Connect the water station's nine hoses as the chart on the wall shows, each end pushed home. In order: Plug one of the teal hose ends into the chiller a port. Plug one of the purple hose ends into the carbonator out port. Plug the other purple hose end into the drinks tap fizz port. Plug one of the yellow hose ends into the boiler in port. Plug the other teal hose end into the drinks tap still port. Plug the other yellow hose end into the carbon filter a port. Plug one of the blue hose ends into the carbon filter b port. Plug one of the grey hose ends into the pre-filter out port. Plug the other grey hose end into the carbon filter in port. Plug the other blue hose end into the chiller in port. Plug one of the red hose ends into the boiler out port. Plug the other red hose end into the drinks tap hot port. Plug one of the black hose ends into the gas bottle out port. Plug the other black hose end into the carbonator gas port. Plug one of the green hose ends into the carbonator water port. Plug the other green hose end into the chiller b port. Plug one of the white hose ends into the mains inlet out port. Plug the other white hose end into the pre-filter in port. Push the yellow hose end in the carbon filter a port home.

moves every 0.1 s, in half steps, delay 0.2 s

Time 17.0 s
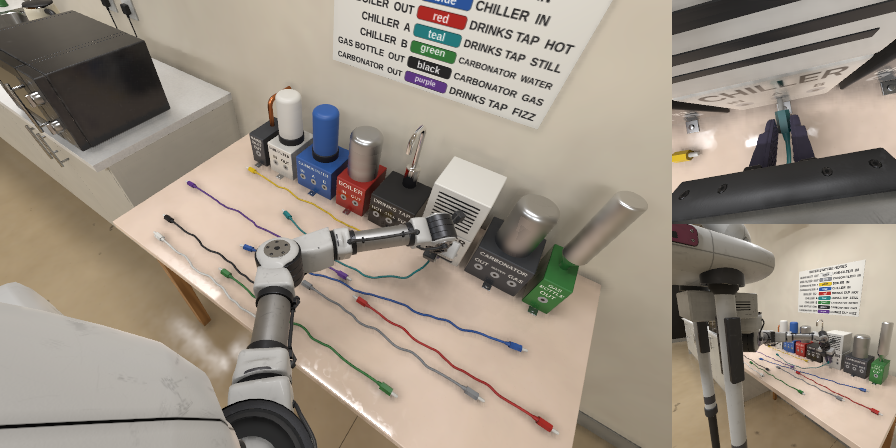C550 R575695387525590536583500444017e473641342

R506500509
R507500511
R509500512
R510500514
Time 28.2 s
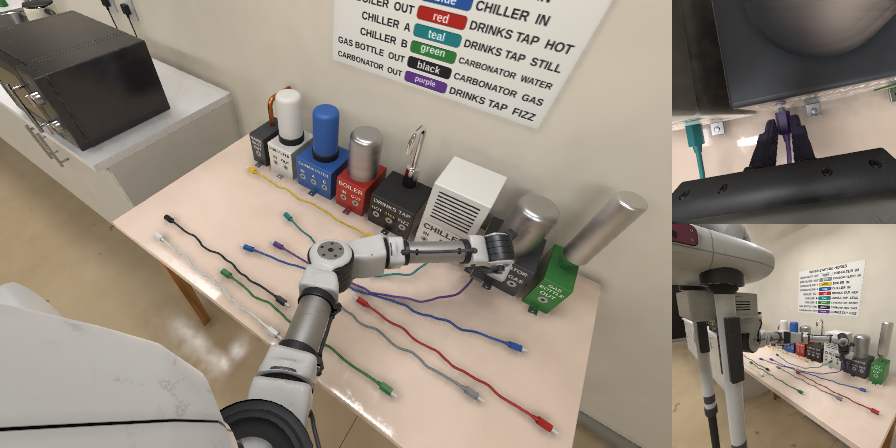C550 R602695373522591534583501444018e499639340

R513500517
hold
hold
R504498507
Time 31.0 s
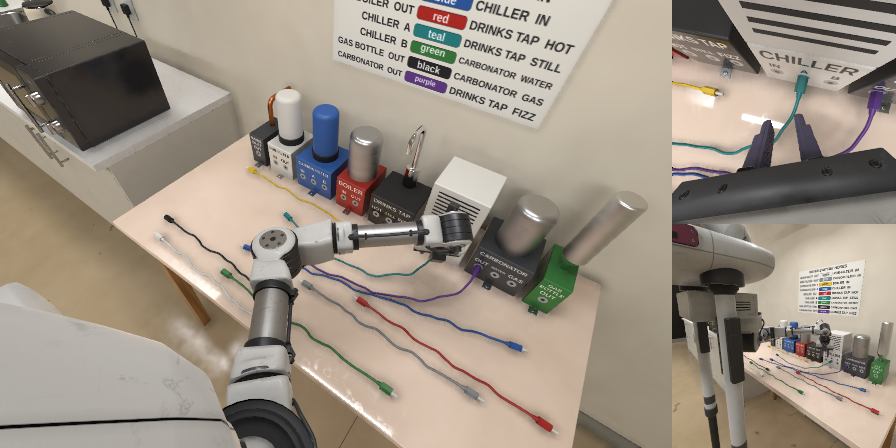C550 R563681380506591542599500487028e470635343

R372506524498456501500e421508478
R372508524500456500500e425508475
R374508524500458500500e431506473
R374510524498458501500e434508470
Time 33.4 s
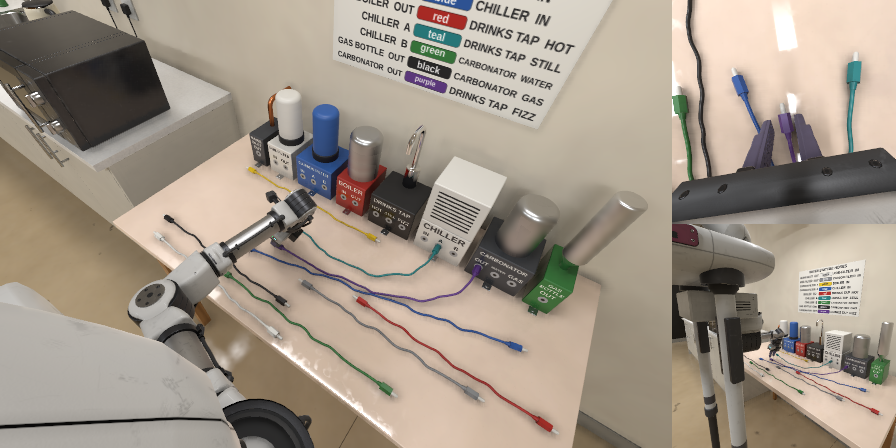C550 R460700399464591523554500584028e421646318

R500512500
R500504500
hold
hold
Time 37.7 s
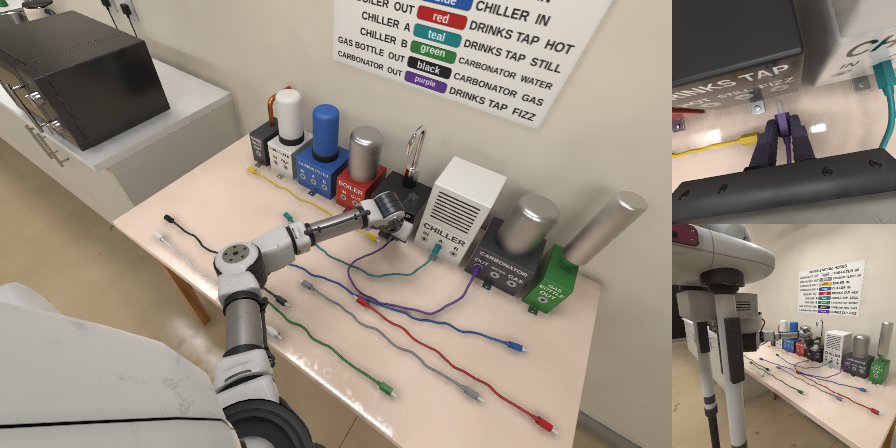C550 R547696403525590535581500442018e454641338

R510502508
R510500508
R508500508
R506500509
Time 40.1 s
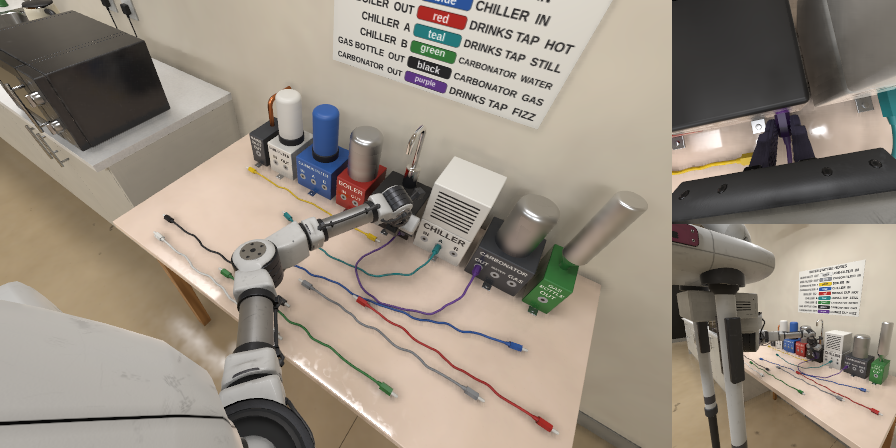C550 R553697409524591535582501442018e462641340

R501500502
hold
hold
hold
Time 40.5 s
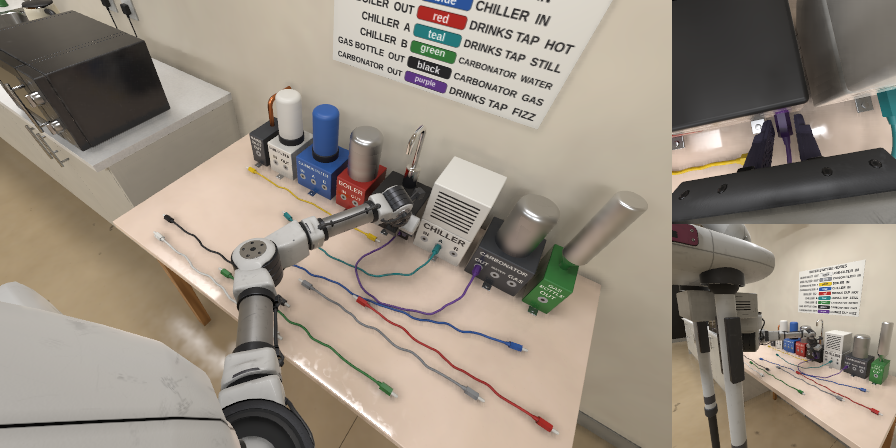C550 R553697409524591535582501442028e463640340

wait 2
R497482495
R493464489500502500500
R483448482500514500500
R475444476500528500500
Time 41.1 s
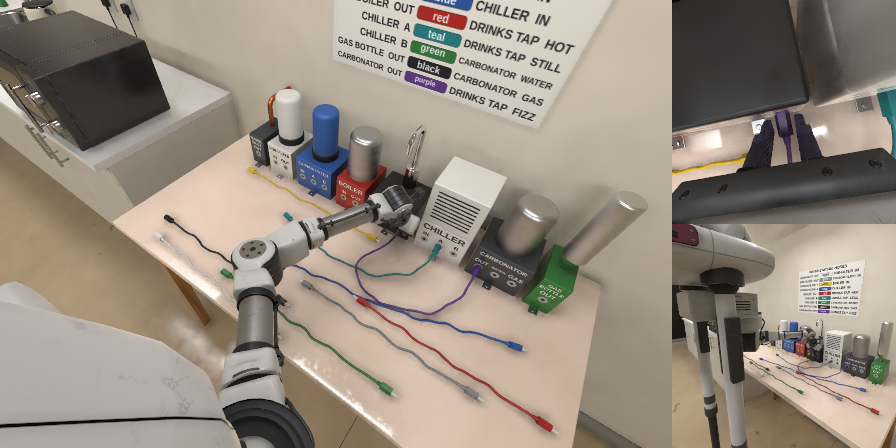C550 R553696409524591535582501442028e462640340

R468454480502540501500e452480490
R469472484502550501500e456486489
R473490491502556501500
R477500498501556502500
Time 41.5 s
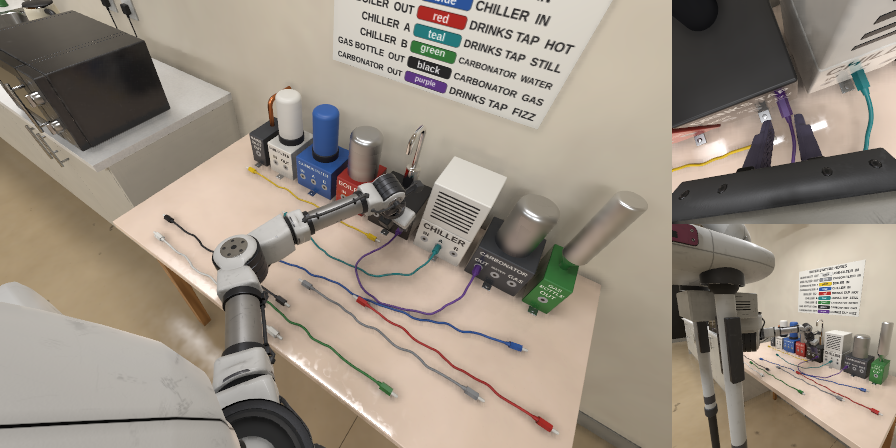C550 R548685405530590531570501429028e454636339

R480506503501556502500
R481510505502556501500
R481512505504556501500e507504502
R481514505504556501500
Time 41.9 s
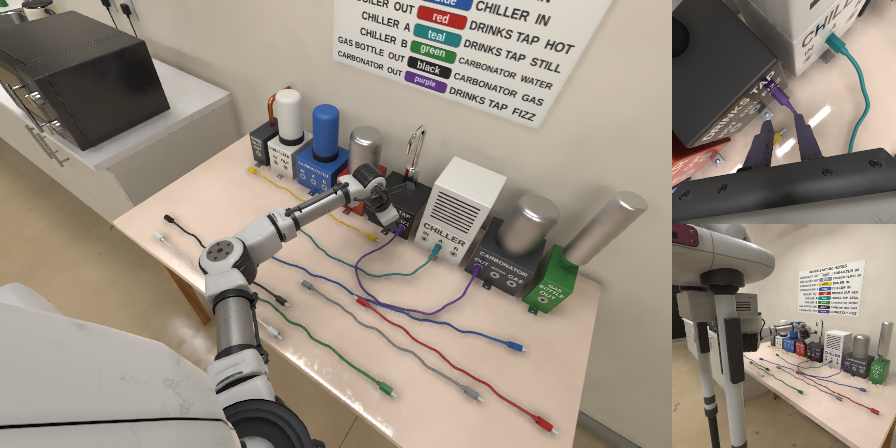C550 R542684404539591517535502406028e449637337

R483514507504554501500
R484518509502554501500
R480518510502556501500
R480518510504556499500
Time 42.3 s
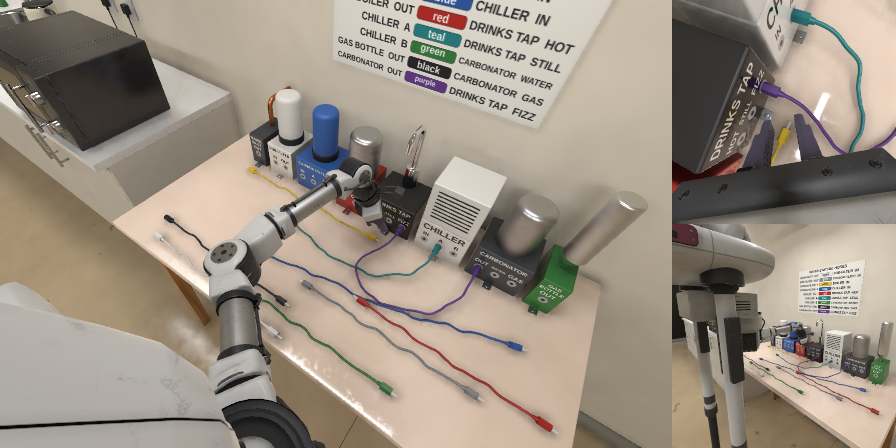C550 R538687405543590502495505400028e452639338

R480518510504548499500e534494510
R482518509502540499500e534488510
R483516507502530501500e527494507
R486512504502522501500
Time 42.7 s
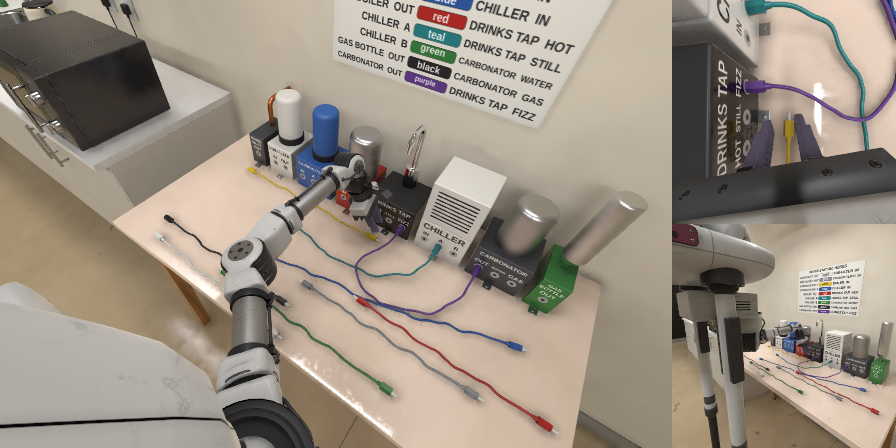C550 R534691407541590486457506410028e459639340

hold
R498502501
R500500500500500500500
hold
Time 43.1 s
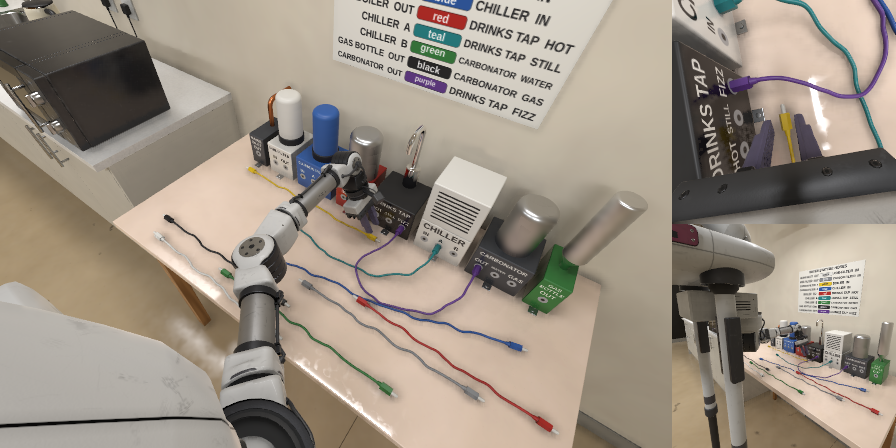C550 R531693408538590480442507419028e464638341

hold
R503520503500502500500
R504542507
R504554507500502500500
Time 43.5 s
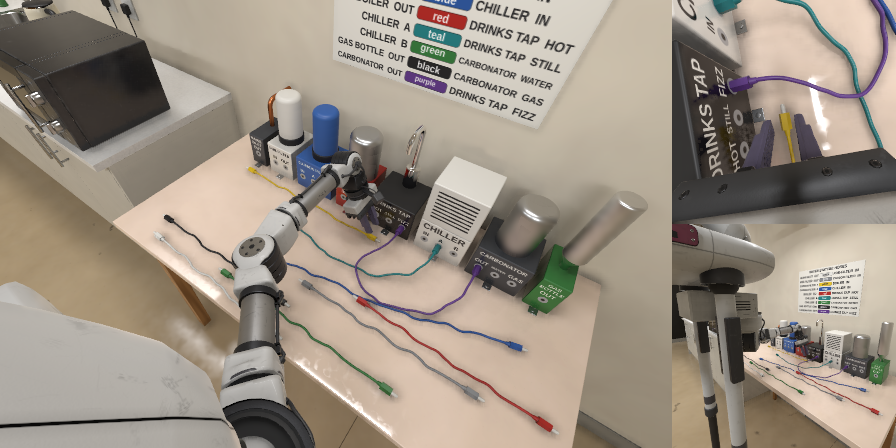C550 R531693408538590480442507419028e464638341

R503554505502502499500
R502542501
R500528500
hold
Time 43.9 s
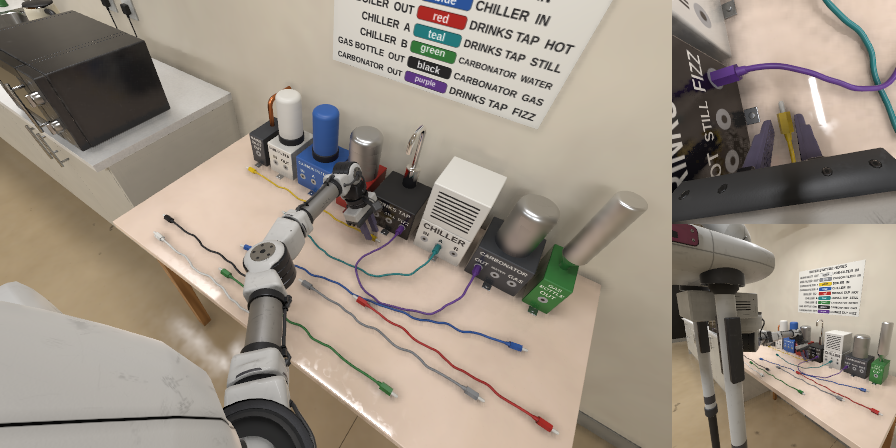C550 R532704409538590480441507420028e468642341

R498504501
hold
R500500500
R500500500500500500472
hold
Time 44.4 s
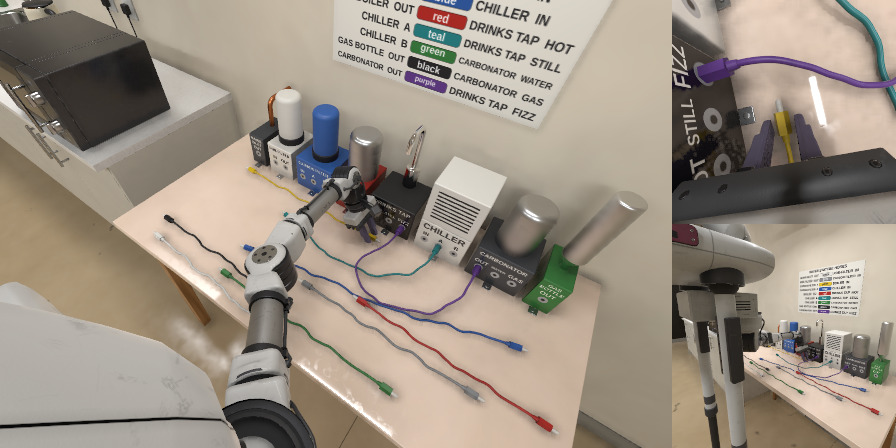C550 R532707409538590480441507420028e469644340

R500500500
hold
hold
hold
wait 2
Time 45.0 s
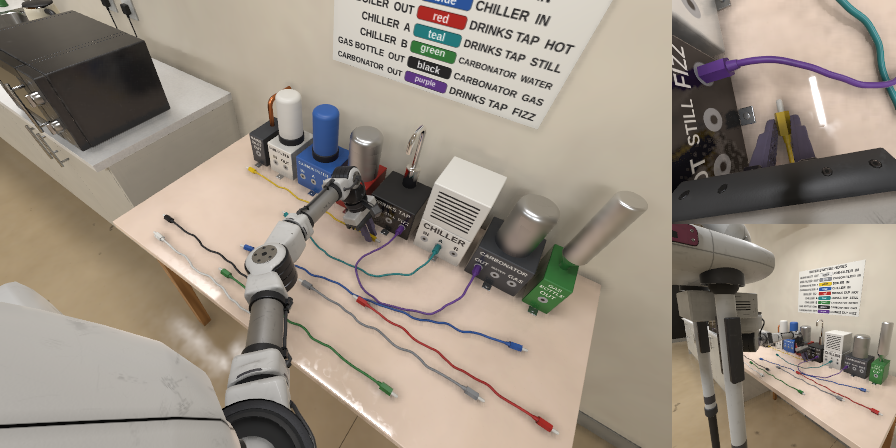C550 R532707409538590480441507420018e469644340

R498482501
R496460499500496500500e480480503
R488434503498486501500e465466501
R479420508498472501500
R468424513498458501500
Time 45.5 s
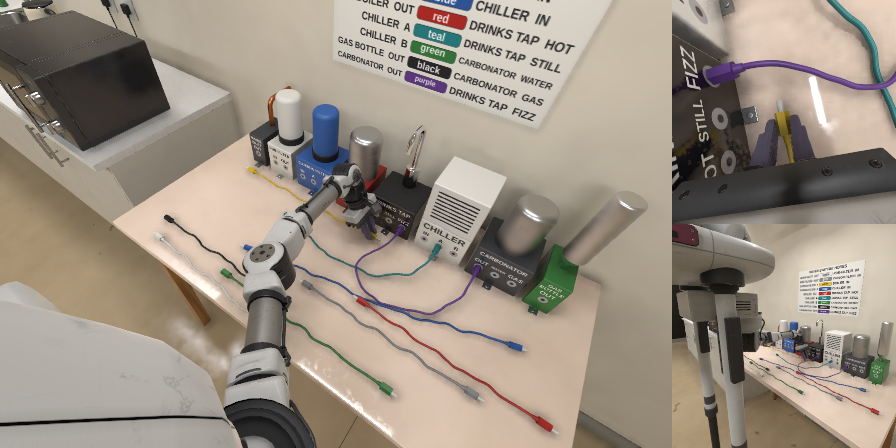C550 R532703409538590481442507419018e467642341

R461440517496446499500
R456458520496442499500
R456474522496440499500e443492482
R456486520496440499500e445492480
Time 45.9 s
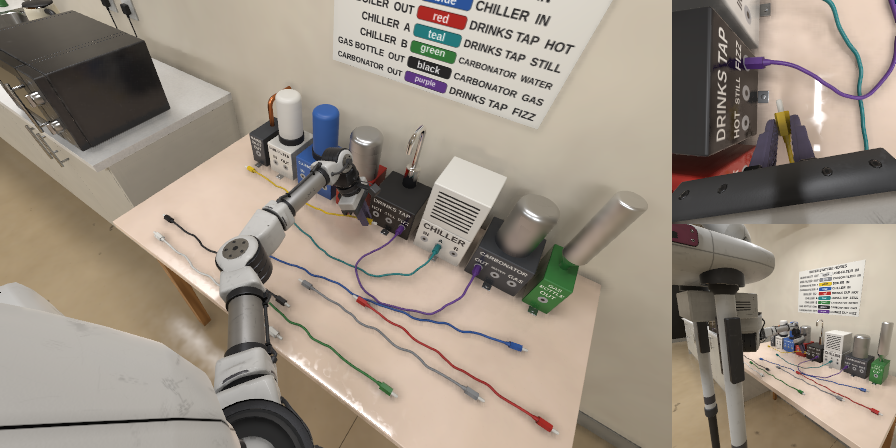C550 R526688411542590491468506406018e455637339

R453492519496440499500
R451498519498440499500
R452504521498440499500
R452510523498440499500
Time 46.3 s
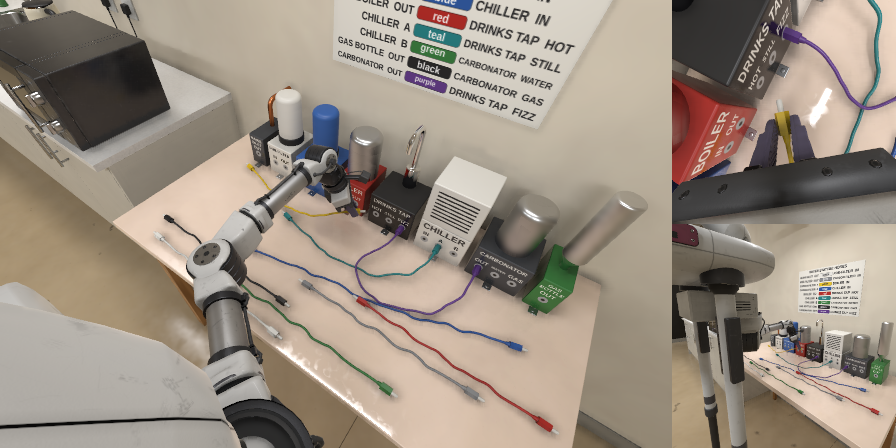C550 R516684416542590508512503401018e443636335

R455514525498440499500e474498486
R456524530498442499500e486498493
R459532538498444499500e497504497
R475542546498452499500e519510507
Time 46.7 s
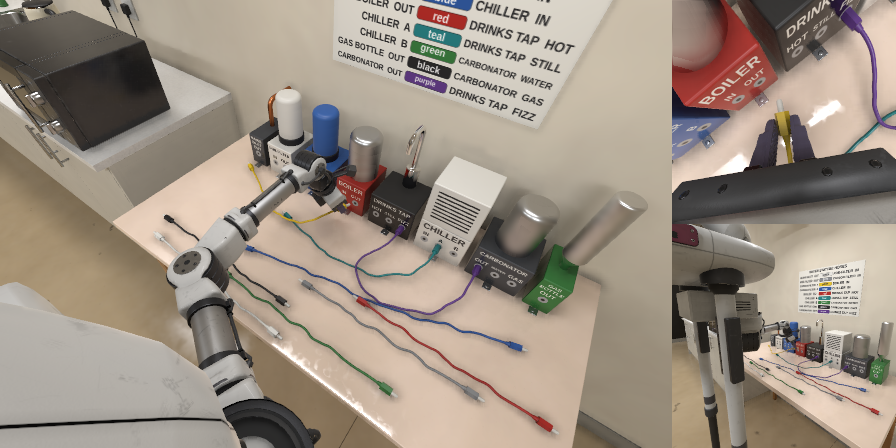C550 R506686421535590525554502416018e436637331

R493546550499464498500
R505534542500480500500
R512518530500492500500
R509506516
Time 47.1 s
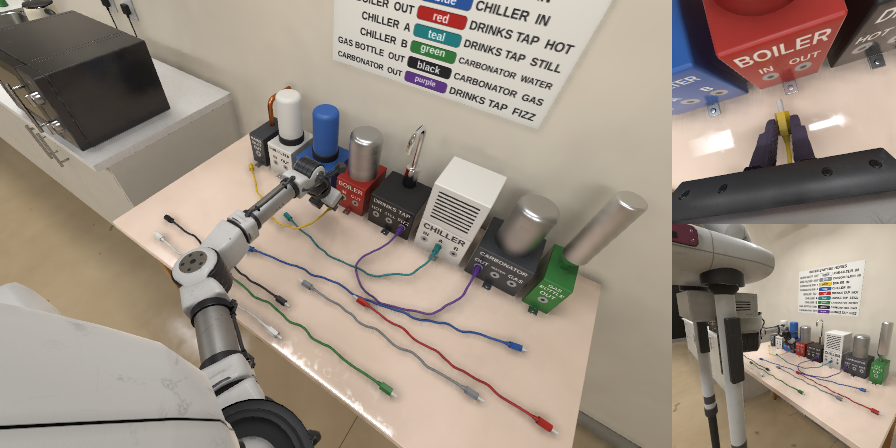C550 R500694430526590534579500439018e439639333

hold
hold
hold
R502500499
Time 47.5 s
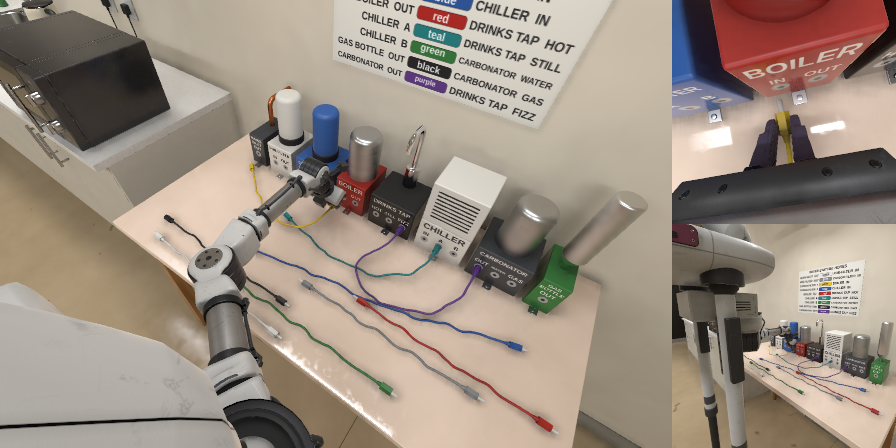C550 R502697434525590535582500442018e444639335

R507500502
R511500503500498500500
R512502505
R510502506
R510500508
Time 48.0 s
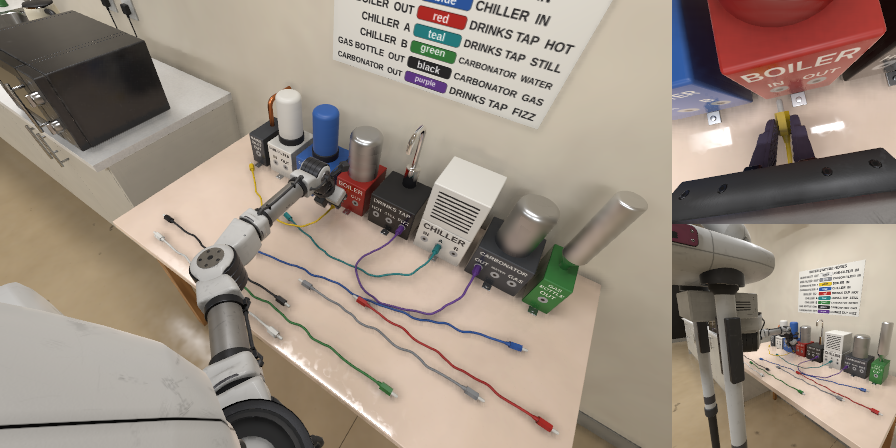C550 R503697434524590535582500443018e445639335

R508498508
R507498511
R507500511
R506500509502500499500
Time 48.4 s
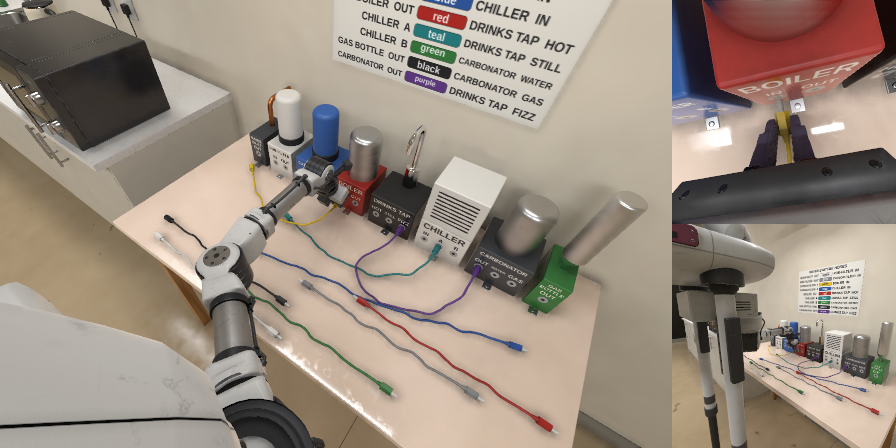C550 R505697436524590535582500443018e448639336

R508500508
R509500510
R509498512
R512498513
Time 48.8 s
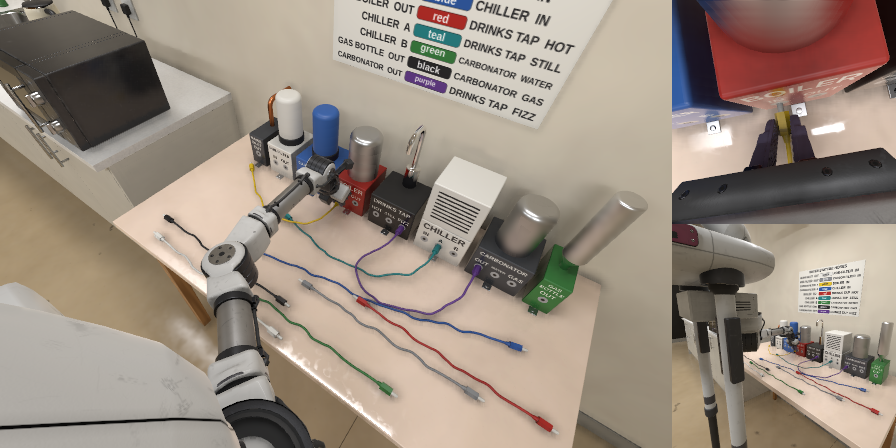C550 R506697438524590535582500443018e450639337

R512498513
R512500515
R515500517
R512500515
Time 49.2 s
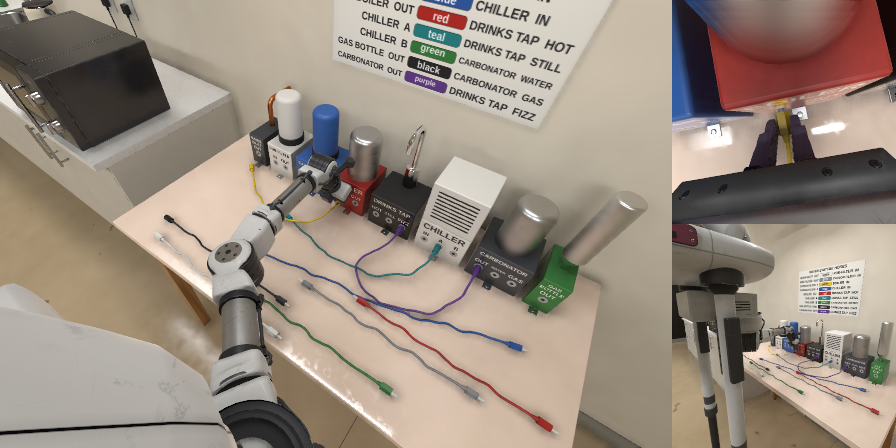C550 R507697439524591534582500443018e453639338

hold
R508500508
R505500505
R502500501
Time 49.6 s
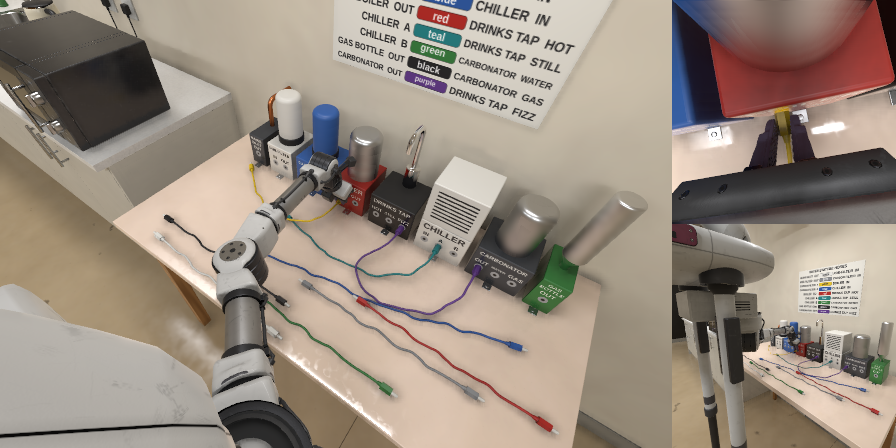C550 R507697440523591534582500443018e455638339

R501500498
R501500496
hold
hold
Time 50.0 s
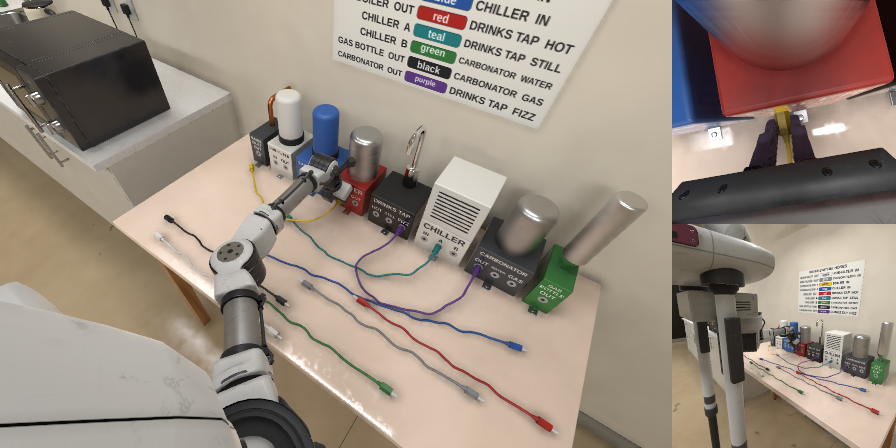C550 R507697440524590535582501443018e453639338

hold
hold
hold
hold
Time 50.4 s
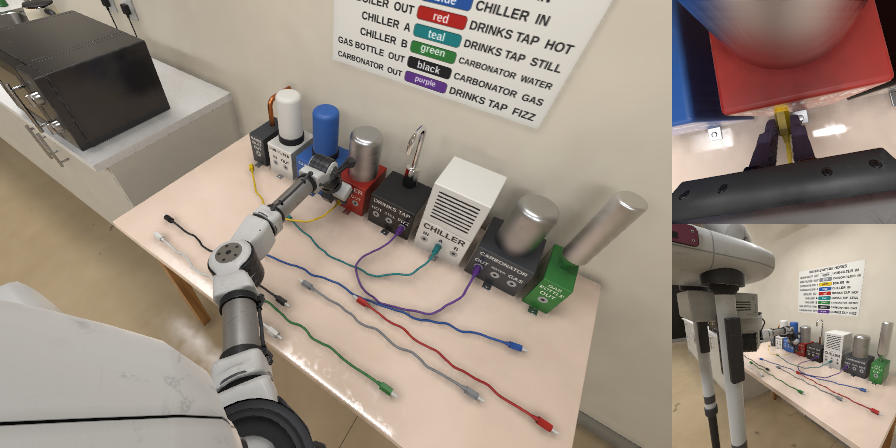C550 R507697440524590536582501443018e453639338

R501498498498500501511
R502500499
hold
hold
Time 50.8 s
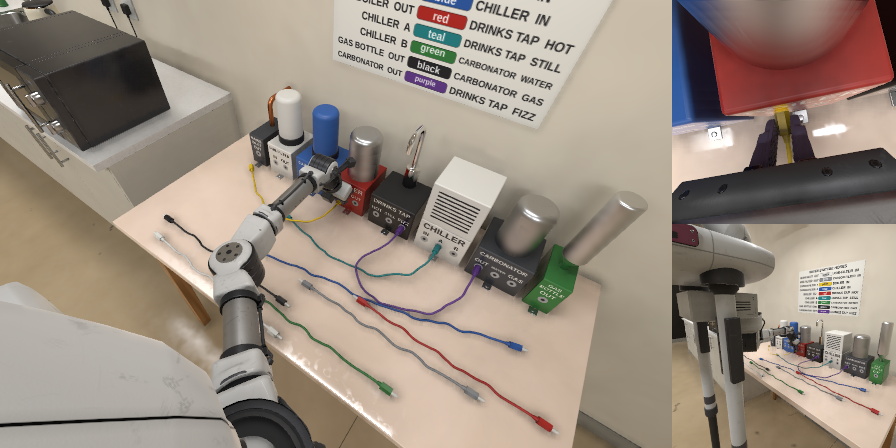C550 R507697440524590536582501443018e453639338

hold
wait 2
R495480495e487484499
R489460490499498498500e477476498
R473442483499484498500e458472491
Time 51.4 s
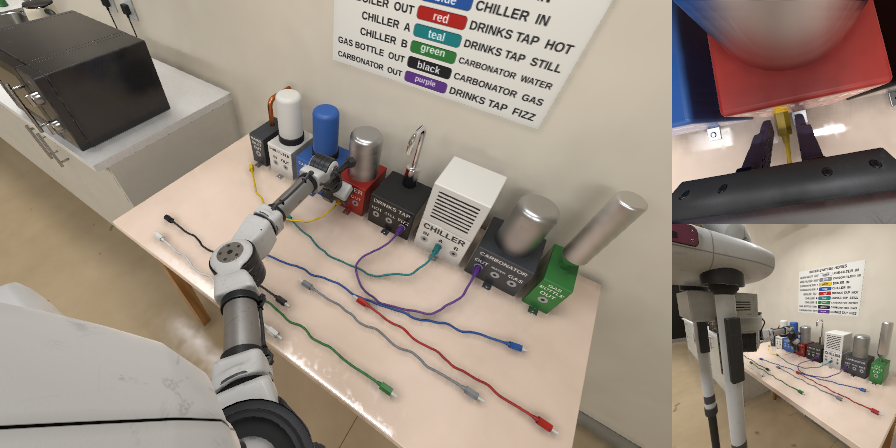C550 R508697440524590535582500443029e453639338

R454440475500468500500e444470484
R439456475500452500500e443476480
R435480480498444499500e455484481
R436498486498440499500e469488486
